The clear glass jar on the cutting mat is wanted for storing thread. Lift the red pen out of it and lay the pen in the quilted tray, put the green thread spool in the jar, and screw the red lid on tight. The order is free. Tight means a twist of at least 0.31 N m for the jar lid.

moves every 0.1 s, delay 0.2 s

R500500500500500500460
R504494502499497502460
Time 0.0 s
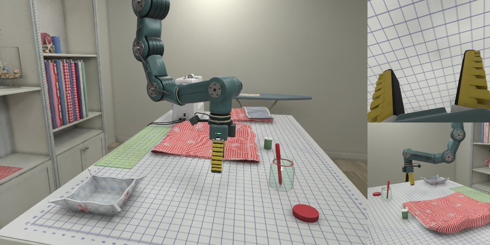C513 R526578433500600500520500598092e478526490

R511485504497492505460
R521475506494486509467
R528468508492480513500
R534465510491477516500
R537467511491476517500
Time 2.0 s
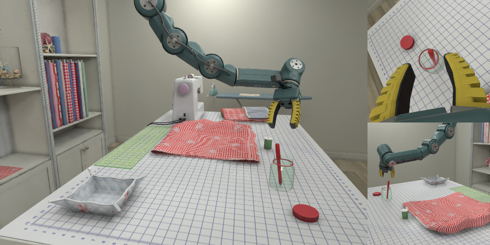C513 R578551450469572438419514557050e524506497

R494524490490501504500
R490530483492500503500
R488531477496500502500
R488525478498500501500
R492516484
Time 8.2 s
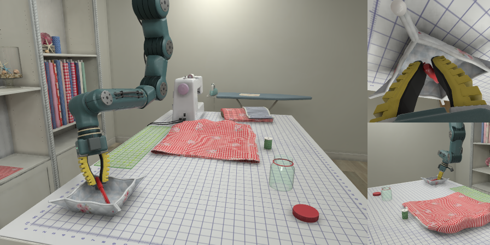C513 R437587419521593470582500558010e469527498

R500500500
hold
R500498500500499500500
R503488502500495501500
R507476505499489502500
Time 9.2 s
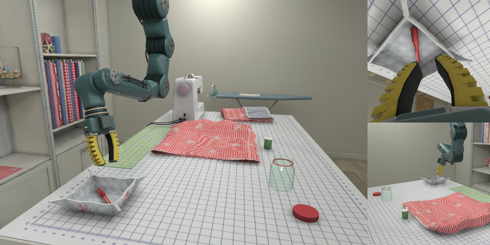C513 R449569429524594477551508586025e472525506

R544496539498475503500e499490549
R545499540499475503500e488486551
R544499540499475504500e472481548
R540499536499478503500e458479540
R536499533499480502500e445480526
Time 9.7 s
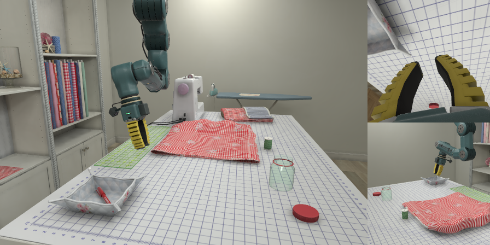C513 R471567449525596485510513599025e467517532

R533499529499481502500e435481509
R530499527499483502500e433482491
R528499525499485501500e434485473
R527499525499485501500e439488455
R527500525500485502500e450493439
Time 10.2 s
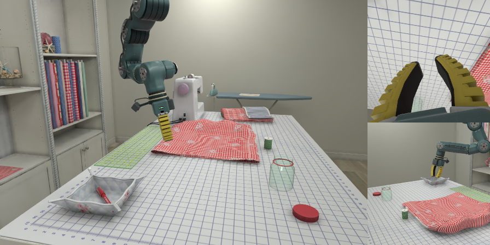C513 R488566465523597491476515596025e432508531

R528499525500485502500e468498431
R528499526500485502500e487504433
R533499531500482502500e507512435
R541499536499478503500e529522445
R545499540499476504500e547528465
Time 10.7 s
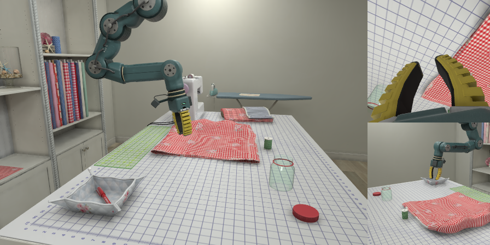C513 R503565480520598495448514584025e419508495

R545499542500475505500e556529486
R544498541499475505500e560526502
R544498540499476504500e560521511
R544498540499476504500e560516518
R543497539499476505500e559511523
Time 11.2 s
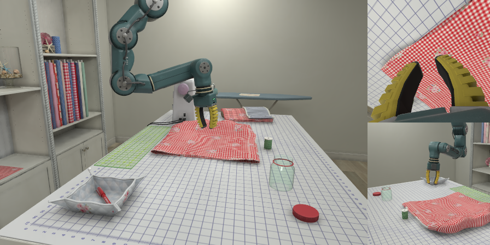C513 R528565502512599500414511551025e449522488

R543497539499476505500e557505525
R542498538499476504500e553499526
R538498534500479503500e546496524
R532498528500482503500e538494522
R525499522499486502500e530494517
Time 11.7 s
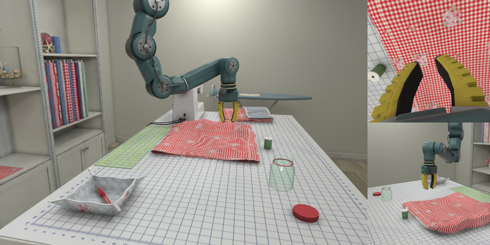C513 R552563525502600501400502504025e479524502

R519499517500490501500
R510499509500494501500
R503499503
hold
hold
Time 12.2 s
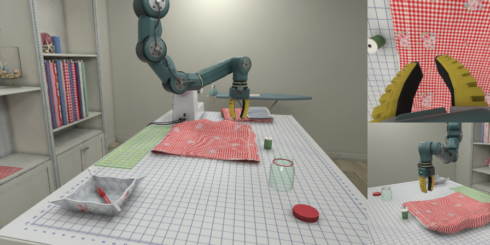C513 R559563531500600500400499491025e490522509

hold
B507500500
B520500500
B535500500
R502500500 B547500500
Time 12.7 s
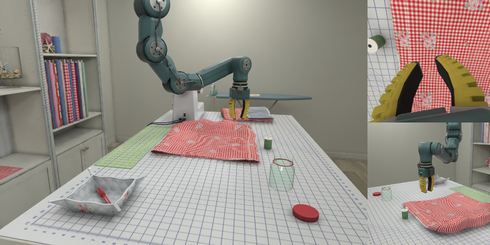C513 R562563530500600500400500491025e493522508

B553500500
B552500500
B544500500
B532500500
B516500500
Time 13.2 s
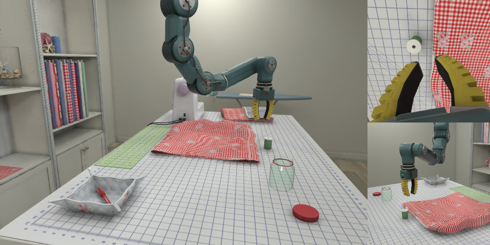C513 R591563525500600500400500491025e520522503

hold
hold
hold
hold
hold
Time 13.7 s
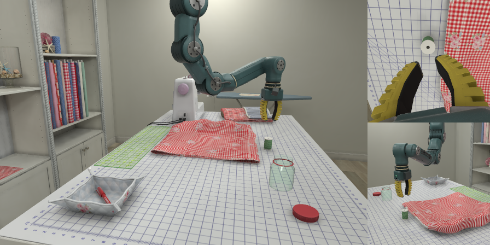C513 R593563524500600500400500491025e523522502

R500502500500500500531
R500514499
R501528498
R501537498
R501540499
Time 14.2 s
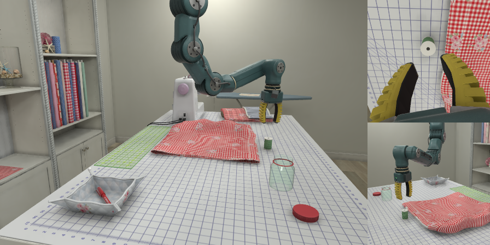C513 R593570524499600500400499491055e523523501

R500535499
R500525500
R500513501
R500504500
hold
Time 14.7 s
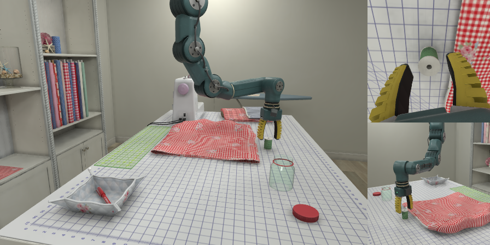C513 R593586524499600500400499491057e522524501

R500500500
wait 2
R500500500500500500460
R500500500500500500460
R500500500500500500460
R500500500500500500460
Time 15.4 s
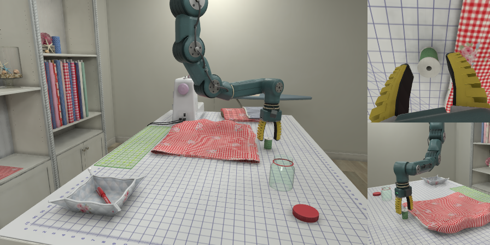C513 R593586524500600500400500491041e522524501

R500500500500500500465
hold
R499494499
R499482497500499500500
R498471488500497500500
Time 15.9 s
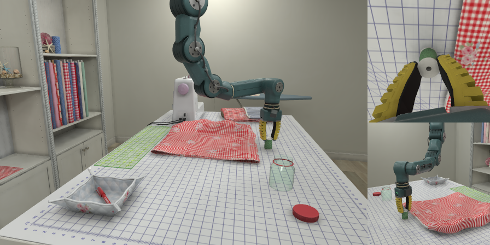C513 R593583523500600500400500491027e522524501

R495467473500496500500
R492469458500496500500
R490473449500496501500
R489476446499496501500
R489478444499496501500
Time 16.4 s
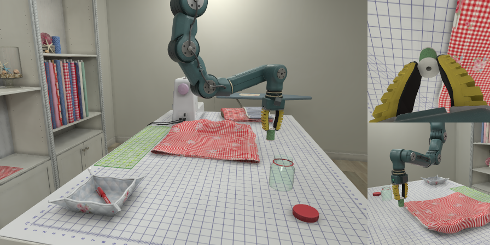C513 R589567503500600501401500484027e517524495

R488480443499496500500
R489482442499496500500
R488486441499496501500
R489489440499496501500
R488492441499496500500
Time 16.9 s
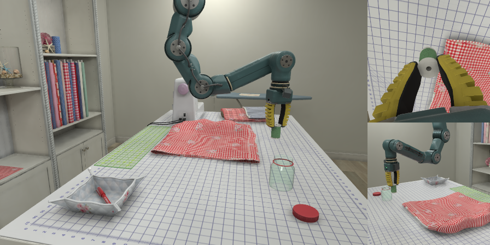C513 R584557472500600501403500476027e515523490

R488495442498496500500
R489497446498496500500
R491499453499497500500
R492500462499497501500
R494500471
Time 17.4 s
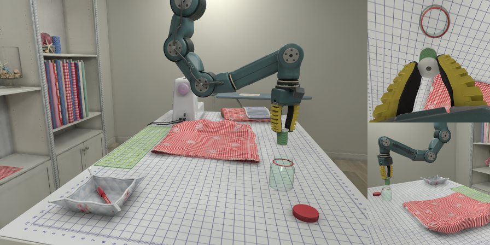C513 R579555445500600501405501470027e519521483

R496500481499499500500
hold
R500500498
hold
hold
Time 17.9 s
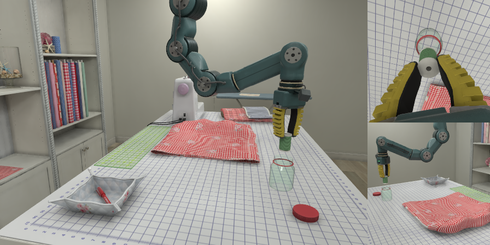C513 R577555436500600500405500468027e521520481

R500511500
R500523499
R499529499
R500528499
R500523500
R500516500
